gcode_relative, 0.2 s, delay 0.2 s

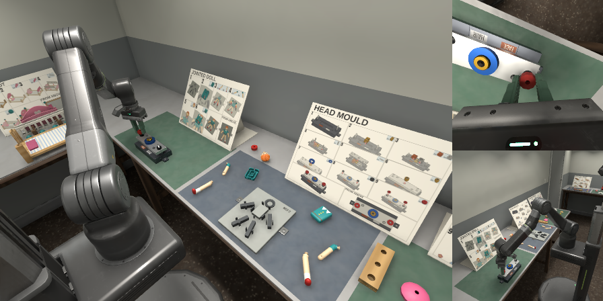R 380 535 84, 0 0 -100, -43 90 0, 28. Base. Camera 35 -532 687, 50 62 -60, 72 -69 -11

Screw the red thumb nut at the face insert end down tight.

G91 G1 X0.0 Y0.0 Z0.0 A0.0 B0.0 C-25.2 S0.4
